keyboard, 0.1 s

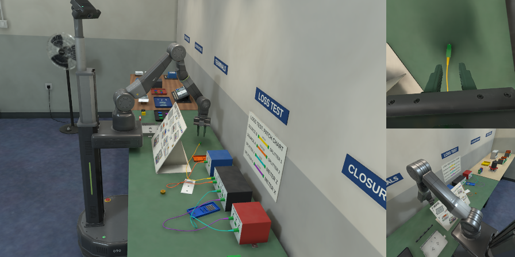R 107 845 1912, 0 100 -1, 99 0 -14, 30. Base. Camera 923, 2 39 92, 100 -6 0

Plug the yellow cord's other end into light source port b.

> a1 f7 w5
